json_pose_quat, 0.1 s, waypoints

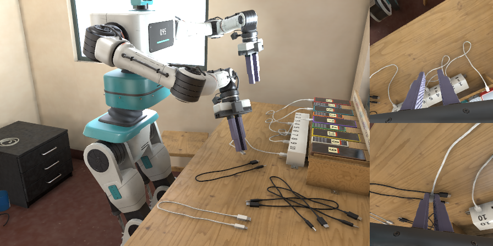R 468 -52 54, 36 -35 -87, 71 71 0, 11. L 435 307 213, 19 0 -98, 33 94 6, 30. Base. Camera 663 -1071 557, -35 86 -37, 93 37 0
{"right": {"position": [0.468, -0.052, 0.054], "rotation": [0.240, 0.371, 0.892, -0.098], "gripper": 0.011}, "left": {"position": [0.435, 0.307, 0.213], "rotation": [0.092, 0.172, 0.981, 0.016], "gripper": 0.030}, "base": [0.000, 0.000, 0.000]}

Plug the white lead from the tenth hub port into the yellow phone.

{"right": {"position": [0.478, -0.038, 0.130], "rotation": [0.253, 0.336, 0.903, -0.086], "gripper": 0.000}, "left": {"position": [0.436, 0.308, 0.213], "rotation": [0.092, 0.169, 0.981, 0.016]}}
